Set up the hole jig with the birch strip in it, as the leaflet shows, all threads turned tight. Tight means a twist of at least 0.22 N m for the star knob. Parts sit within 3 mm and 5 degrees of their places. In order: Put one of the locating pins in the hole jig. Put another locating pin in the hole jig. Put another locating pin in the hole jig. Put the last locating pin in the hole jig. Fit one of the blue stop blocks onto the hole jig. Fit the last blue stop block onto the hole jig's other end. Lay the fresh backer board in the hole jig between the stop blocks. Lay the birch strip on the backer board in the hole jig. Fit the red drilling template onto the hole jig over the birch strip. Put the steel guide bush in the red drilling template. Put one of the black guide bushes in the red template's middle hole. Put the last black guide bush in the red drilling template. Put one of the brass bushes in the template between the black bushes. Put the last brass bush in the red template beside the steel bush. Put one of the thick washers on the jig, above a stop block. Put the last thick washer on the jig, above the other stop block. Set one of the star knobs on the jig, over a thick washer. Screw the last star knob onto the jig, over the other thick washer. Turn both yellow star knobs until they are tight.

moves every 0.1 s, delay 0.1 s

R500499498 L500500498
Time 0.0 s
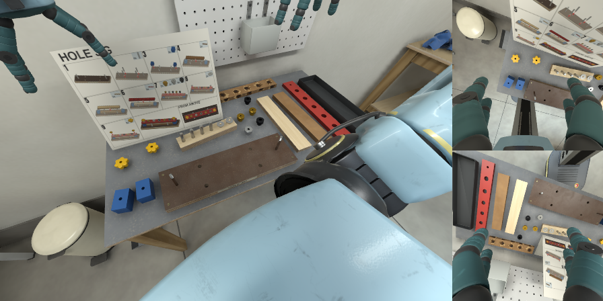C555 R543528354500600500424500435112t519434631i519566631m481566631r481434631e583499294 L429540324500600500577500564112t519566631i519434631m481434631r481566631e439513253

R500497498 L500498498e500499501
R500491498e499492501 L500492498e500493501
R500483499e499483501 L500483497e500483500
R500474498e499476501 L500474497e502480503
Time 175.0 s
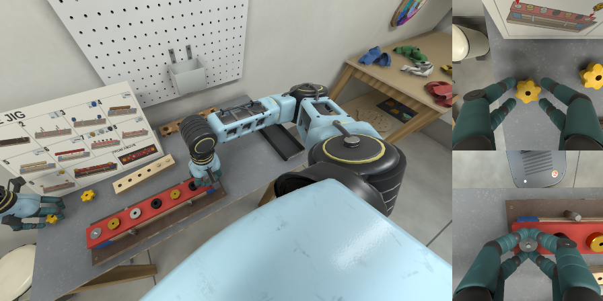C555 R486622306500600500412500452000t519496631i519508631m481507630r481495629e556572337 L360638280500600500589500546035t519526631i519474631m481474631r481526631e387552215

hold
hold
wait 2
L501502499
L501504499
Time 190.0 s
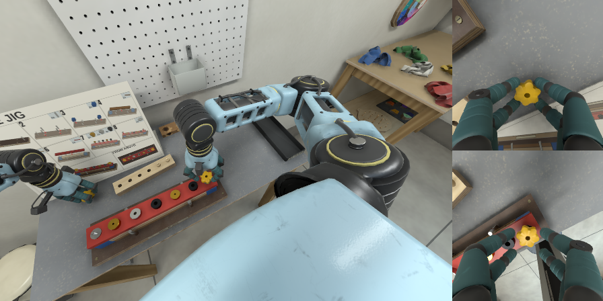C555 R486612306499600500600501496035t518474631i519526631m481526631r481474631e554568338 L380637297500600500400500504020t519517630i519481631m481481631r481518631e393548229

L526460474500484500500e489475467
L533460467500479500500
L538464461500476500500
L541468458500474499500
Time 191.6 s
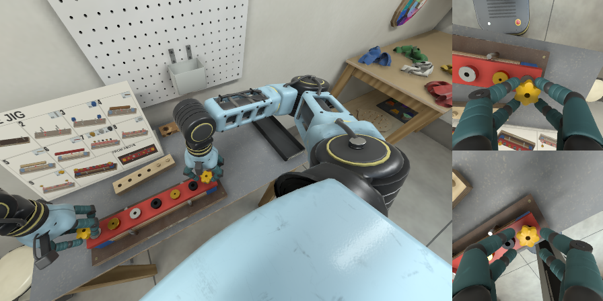C555 R486612306499600500600501496035t518474631i519526631m481526631r481474631e554568339 L411614266500600500420500439020t519517630i519481631m481481631r481518631e387533198

hold
L501501499
L501503499
L501505499
L501505499
L501505499
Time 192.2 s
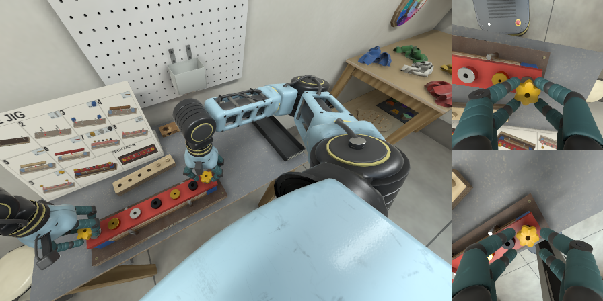C555 R486612306499600500600501496035t518474631i519526631m481526631r481474631e554568339 L411615266500600500420500439020t519517630i519481631m481481631r481518631e387534198

L501505499
L501505499
L500505500
hold
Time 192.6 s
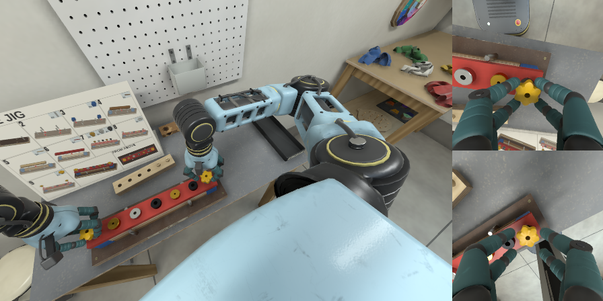C555 R486612306499600500600501496035t518474631i519526631m481526631r481474631e554568339 L411617266500600500420500439020t519517630i519481631m481481631r481518631e387534199

hold
hold
R500505499 L500500499
R500511499
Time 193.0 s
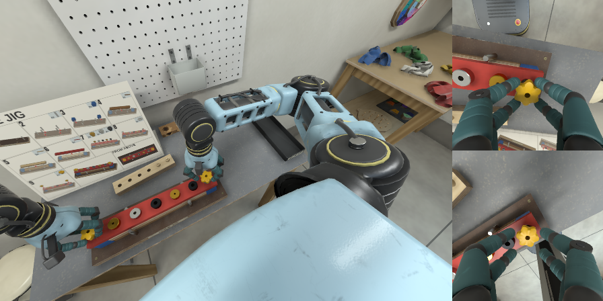C555 R486612306499600500600501496035t518474631i519526631m481526631r481474631e554568339 L411618266500600500420500439020t519518630i519481631m481481630r481518630e387535199

R501516499
R501516499
R501511499
hold
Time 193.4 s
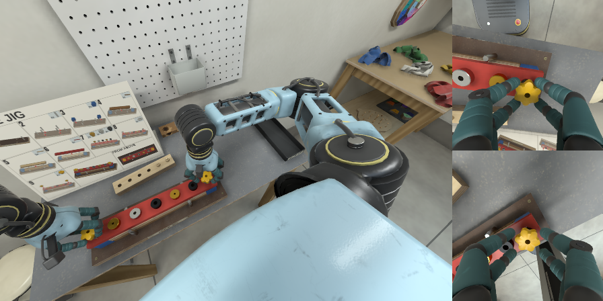C555 R486616306500600500600500496035t518474631i519526631m481526631r481474631e555570338 L411618266500600500420500439020t519517630i519481631m481481630r481518630e386535199

Li501516494m501516494r501486495
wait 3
R500500499
hold
R499500499
hold
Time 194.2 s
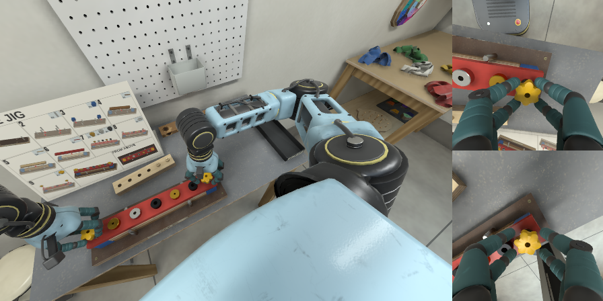C555 R486618306499600500600501496035t518474631i519526631m481526631r481474631e555570338 L411618266500600500420500439020t519517630i519481631m481481630r481518630e386535199

hold
hold
R501500499500501500500t500505500i500495500m500494500r500506500 L500500499500508500500t499492497i501516494m501515494r501486495
L500500499500518500500i501516494m501515494r501486495
R501500499500502500500t500505500i500495500r500506500 L500500499500537500500i501515494m501515494r501487495
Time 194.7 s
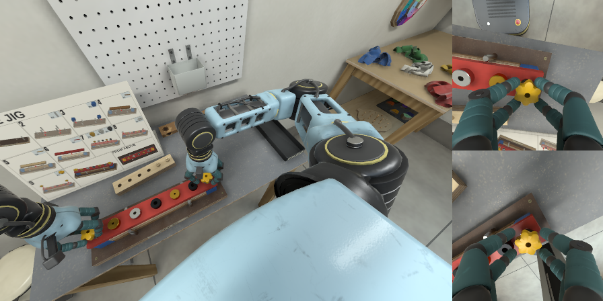C555 R485618306499600500600501496033t518475631i519525631m481525631r481475631e554570338 L411618266500600500420500441020t519517630i519481631m481481630r481518630e386535199

R500499499500503500500t500505500i500495500m500494500r500506500 L500500499500555500500i501515495m501514495r501487496e500500501
R500499499500506500500t500499500i500499500m500494500r500506500 L500500499500569500500t499493498i501515495m501514495r501487496
R500499499500512500500t500501499i500497499m500497499r500503499 L500500499500575501500i501515495m501514495r501487496
R500500499500531500500t500505498i500491497m500492497r500508497 L501500499500577501500i501515495m501514495r501487496
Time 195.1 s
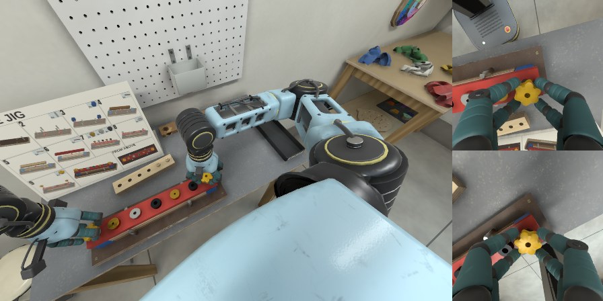C555 R485618306499600500600501493026t518479631i519521631m481520632r481481632e554570338 L411618266500600500401500485020t519518630i519482631m481481630r481519631e386535199

R500500499500550500500t500508498i500489497m500489496r500510496e499502500 L501500499500578500500i501514495m501514495r501487496e499501501
R500500499499566500500i500490497 L500500499500578500500i501514495m501514495r501487496
R500499499499573500500t500507498i500489496m500489496r500511496 L500500499500578500500i501514495m501514495r501486495
R500499499499576500500t500508497i500487495m500488495r500512495 L500500499500578500500i501514495m501514495r501486495e500501501
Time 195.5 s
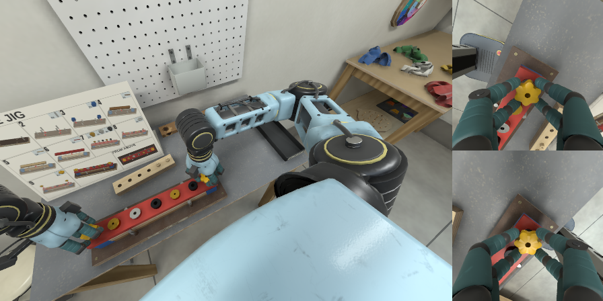C555 R485618306500600500588500452023t519481630i519520631m481518631r481483631e555571338 L411618266500600500423500564020t519518631i519482631m481481630r481519631e386536198

R500499499500577500500t500509497i500486495m500486495r500514494 L501500499500578500500i501514495m501514495r501486495
R500499499500577500500m500487495 L501500499500578500500i501514495m501514495r501487495
R500499498500577500500 L501500499500578500500i501514495m501514494r501487495e500500502
R501499498500577500500 L500500499500578500500i501514495m501514495r501487496
